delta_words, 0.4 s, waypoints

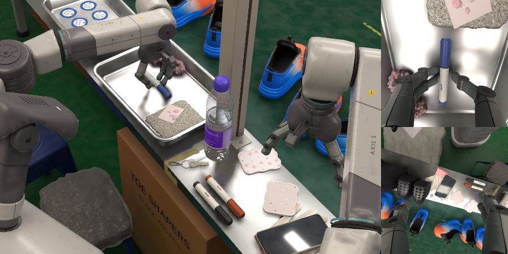R 223 871 757, 0 100 0, -81 0 59, 126, tips 0 -75 146, 12 74 147, -12 74 147. L -75 1160 1299, 0 100 -1, -81 -1 -59, 24, tips 0 21 145, 12 -20 147, -12 -20 147. Camera 1182, 1 72 70, 100 -2 0

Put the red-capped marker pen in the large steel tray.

R right 0 tipaway 0 L left 1 up 48 near 16 open 1t500500500i500500500m500500500
